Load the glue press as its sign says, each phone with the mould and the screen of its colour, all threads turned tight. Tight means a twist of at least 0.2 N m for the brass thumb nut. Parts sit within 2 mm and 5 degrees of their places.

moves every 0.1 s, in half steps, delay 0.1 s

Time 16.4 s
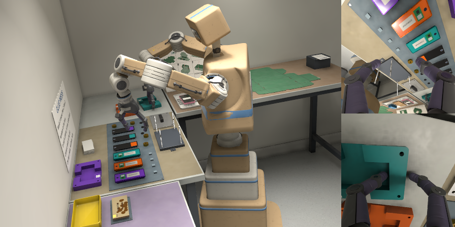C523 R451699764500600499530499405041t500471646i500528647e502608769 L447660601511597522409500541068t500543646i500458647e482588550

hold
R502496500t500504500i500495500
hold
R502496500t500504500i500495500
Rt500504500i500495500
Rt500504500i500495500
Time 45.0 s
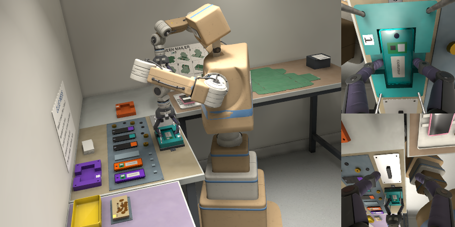C523 R475657744501597476600500505068t500457646i500542647e527585778 L477695651500600500402500483060t500538646i500462647e465600605

Li500497500
hold
L502494498
L502474498
L498450500
L486426509
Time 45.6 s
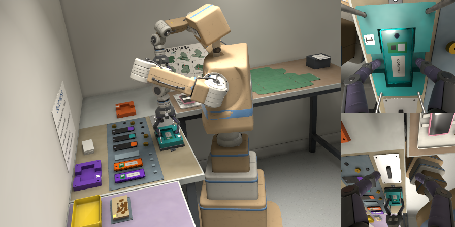C523 R475657744501597476600500505068t500457646i500542647e527585778 L476692651500600500402500483067t500542646i500458647e466596603

L473410517500504500500
L453408515500516500500
L432414504500532500500e530450492
L413442481500552500500e523462487
L400464461500570502500
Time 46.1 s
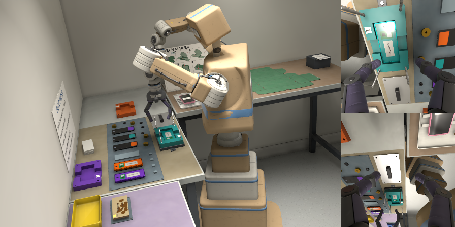C523 R475657744501597476600500505068t500457646i500542647e527585778 L464670654501600500400501499067t500542646i500458647e472584600

L395486448500580502500
L397494441500584502500
L403498443500582502500
L409498449500576502500
L426500458500562502500e489518515
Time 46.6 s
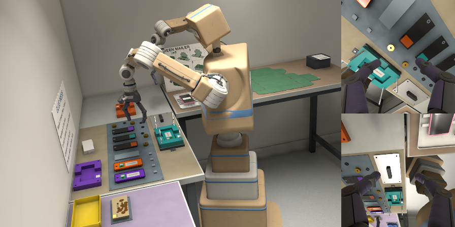C523 R475657744501597476600500505068t500457646i500542647e527585778 L437667641501600500423501564067t500542646i500458647e473583598

L440502463498552504500e485526513
L461504474498536504500e487524511
L475504483500524502500e491518511
L489502491e494512508
L498500494500504502500
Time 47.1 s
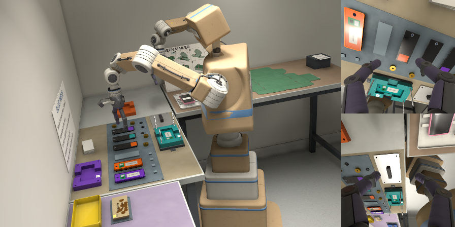C523 R475657744501597476600500505068t500457646i500542647e527585778 L425668634500600500450500587067t500542646i500458647e470587600

hold
L504498498500500500500
L504498498
hold
B500500499
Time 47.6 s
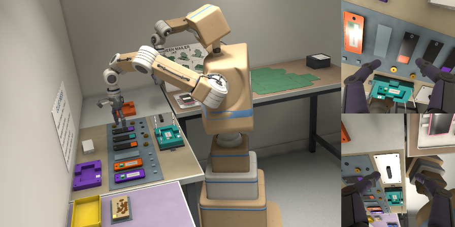C523 R475657744501597476600500505068t500457646i500542647e527585778 L424668634500600500452500587067t500542646i500458647e470587600

B500502490
B501506475
B502511458
B502514445
B502515436
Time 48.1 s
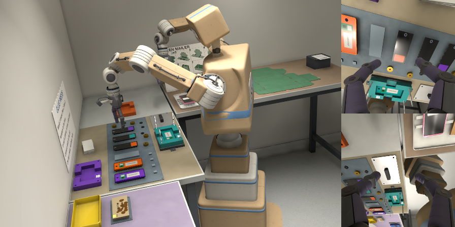C523 R482657747499597476600500496068t500457646i500542647e540585776 L421668642500600500460500591067t500542646i500458647e463587606

B503516434
B503515437
B502513446
B501510460
B501505479
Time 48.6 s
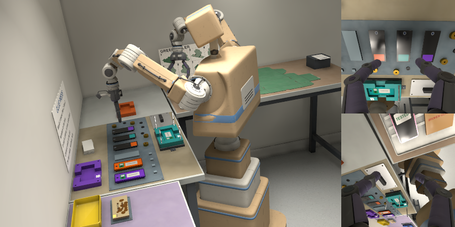C523 R499657753494597477597500476068t500457646i500542647e559585771 L419669662500600500479500598067t500542646i500458647e453587617

hold
hold
hold
hold
L502502496t500499500i500501500
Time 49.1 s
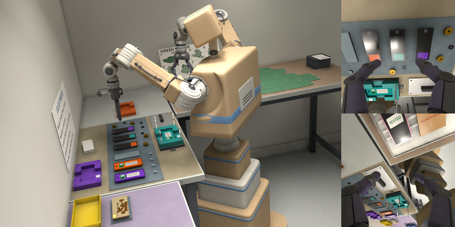C523 R502657754493597477596500472068t500457646i500542647e563585769 L419668666500600500482500598067t500542646i500458647e451587619

L502522496t500497500i500504500
L504546496t500494499i500509499e478534501
L502570496t500498500i500503500e470550500
L502582496i500499500
L504578496
